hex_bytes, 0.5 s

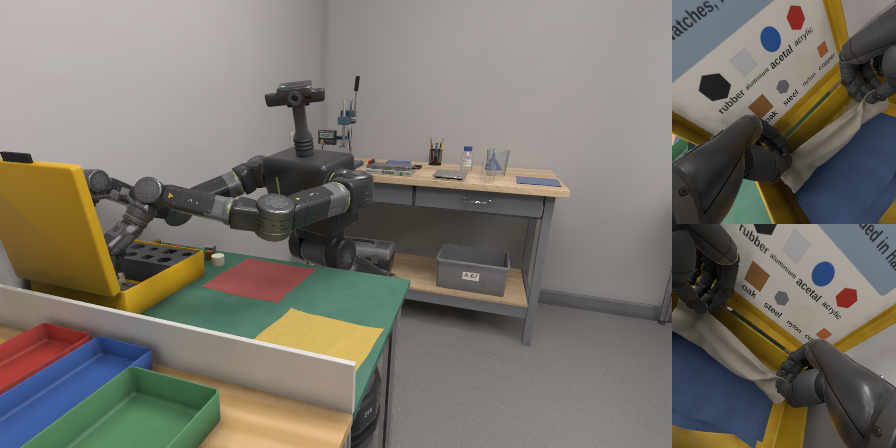R -689 429 1042, 0 100 -1, -32 -1 -95, 0, tips 16 45 122, 20 59 125, 4 58 125, -12 53 121, -28 55 109. L -544 426 962, -11 99 9, 60 0 80, 0, tips 16 -45 122, 21 -58 125, 4 -57 123, -12 -54 122, -27 -56 109. Base. Camera 1307, 1 29 96, 100 -2 0

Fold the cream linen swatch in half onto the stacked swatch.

7FE77A883863803800FFF8008008008008008008008008008008008008008008008318CA88F800800800FFF800800800800800800800800800800800800800800800800800800
